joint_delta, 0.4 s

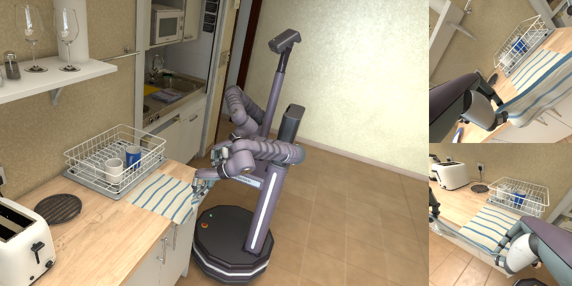R joints -63 70 58 68 94 -80 -55, 70 493 169, -16 43 -89, 99 12 -12, 0, tips 10 36 139, 15 46 142, 7 37 66, -9 36 58, -23 35 52. L joints -14 -68 -51 105 -40 62 -55, 69 713 170, 20 23 -95, -98 -2 -21, 0, tips 13 -35 140, 15 -45 142, 7 -37 66, -10 -37 57, -23 -35 52. Torso joints 529. Camera -257 1586 933, 28 -83 -48, -91 -39 15

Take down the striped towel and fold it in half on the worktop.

R510545514510506518528500t506516495i503481490m500500501r500499500l500500500 L514488456528466481473500t504482494i504520490m500500500r500500500l500500501
